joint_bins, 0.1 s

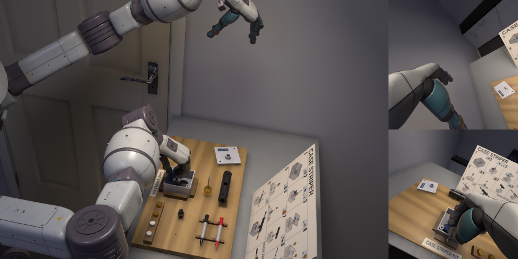R joints 139 34 -97 114 68 -83 105, 731 -4 92, -4 20 -98, 94 -34 -10, 2, tips 22 47 152, 33 69 154, 9 69 154. L joints 149 12 -67 37 53 -105 9, 939 194 477, -16 34 -93, -99 -4 16, 119, tips 21 14 152, 30 -130 154, 6 -130 154. Torso joints 293. Base. Camera 548 -1089 1157, 17 76 -63, 98 -17 6

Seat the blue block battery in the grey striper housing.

128 128 129 126 134 129 126 13 128 128 128 128 128 128 128 128 128 128 128 128 128 128 128 128 255 128 128 128 128 128 128 128 128 128 128 128 128 128
